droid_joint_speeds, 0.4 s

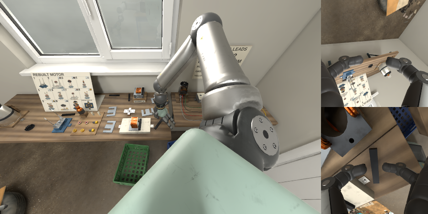R joints -59 136 13 114 -33 1 -47, 425 -372 30, 0 -1 -100, -98 -21 0, 26, tips 0 -23 129, 23 100 132, 0 21 131, -23 102 129. L joints 99 83 -104 128 -69 -40 8, 515 448 197, 58 28 -77, 34 77 54, 38, tips 0 29 129, 23 -103 129, 0 -27 131, -23 -101 131. Torso joints 738. Base. Head -45 49. Camera 110 -55 682, 47 -47 -75, -71 -71 0

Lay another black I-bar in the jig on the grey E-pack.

[0.01, -0.04, -0.03, 0.02, 0.04, -0.07, -0.04, 0.79, 0.000, 0.000, 0.000, 0.000, 0.000, 0.000, 0.000, 0.000, 0.000, 0.000, 0.000, 0.000, 0.04, 0.00, 0.02, 0.01, -0.07, 0.03, 0.03, 0.69, 0.000, 0.000, 0.000, 0.000, 0.000, 0.000, 0.000, 0.000, 0.000, 0.000, 0.000, 0.000, -0.016, 0.000, 0.000, 0.000, 0.00, 0.00]
